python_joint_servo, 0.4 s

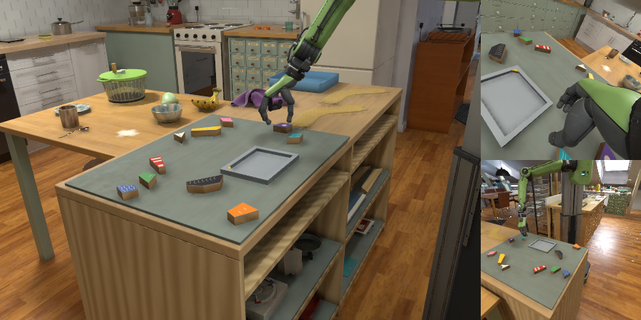R joints -57 71 77 7 99, 207 -569 108, -3 21 -98, 89 -44 -12, 48, tips 15 15 124, 24 78 125, 6 79 125, -10 40 66. Torso joints 914. Base. Camera 645 591 516, -24 -88 -40, -96 27 -3
arm.servo_j([-0.995, 1.233, 1.346, 0.124, 1.729])
arm.gripper.move(0.048)
arm.move_thumb(0.015, 0.015, 0.124)
arm.move_index(0.024, 0.078, 0.125)
arm.move_middle(0.006, 0.079, 0.125)
arm.move_ring(-0.010, 0.040, 0.066)
torso.move(0.914)
base.move(0.000, 0.000, 0.000)

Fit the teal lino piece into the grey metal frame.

arm.servo_j([-0.953, 1.081, 1.165, 0.201, 1.653])
arm.move_thumb(0.015, 0.016, 0.124)
arm.move_middle(0.007, 0.078, 0.125)
